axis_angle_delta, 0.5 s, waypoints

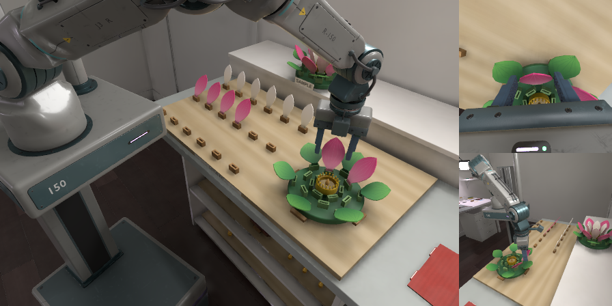R 537 405 91, -2 3 -100, 96 28 -1, 61. Base. Camera 689 -186 549, -48 61 -63, 79 61 -2

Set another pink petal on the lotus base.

position: 0.0 -0.1 3.5; rotation: -0.74 -0.24 0.63 0.2
base: 0.0 0.0 0.0
